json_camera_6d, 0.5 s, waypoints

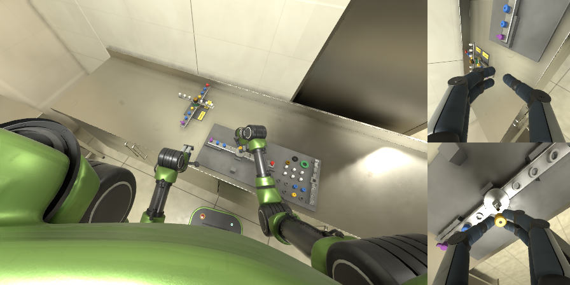R 155 27 914, 4 53 85, 55 70 -47, 12, tips 0 -14 145, 12 14 146, -12 15 146. L -124 47 803, 19 -35 92, -16 91 38, 13, tips 0 16 145, 12 -14 146, -12 -14 146. Base. Camera 941, 0 -47 -88
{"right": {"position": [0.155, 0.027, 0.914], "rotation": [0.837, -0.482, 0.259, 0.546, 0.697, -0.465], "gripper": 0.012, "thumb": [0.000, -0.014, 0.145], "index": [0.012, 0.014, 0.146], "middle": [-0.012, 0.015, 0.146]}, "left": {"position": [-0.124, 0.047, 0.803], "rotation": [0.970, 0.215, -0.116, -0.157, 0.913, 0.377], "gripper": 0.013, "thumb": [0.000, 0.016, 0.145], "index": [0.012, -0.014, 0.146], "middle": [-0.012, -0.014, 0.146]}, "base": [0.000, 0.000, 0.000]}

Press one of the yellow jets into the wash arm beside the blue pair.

{"right": {"position": [0.108, 0.012, 0.953], "rotation": [0.806, -0.520, 0.283, 0.591, 0.676, -0.441], "gripper": 0.000, "thumb": [0.000, -0.010, 0.143], "index": [0.012, 0.010, 0.145], "middle": [-0.012, 0.011, 0.145]}, "left": {"position": [-0.125, 0.047, 0.803], "rotation": [0.970, 0.215, -0.117, -0.157, 0.913, 0.377], "gripper": 0.013, "thumb": [0.000, 0.016, 0.145], "index": [0.012, -0.015, 0.147], "middle": [-0.012, -0.015, 0.147]}, "base": [0.000, 0.000, 0.000]}
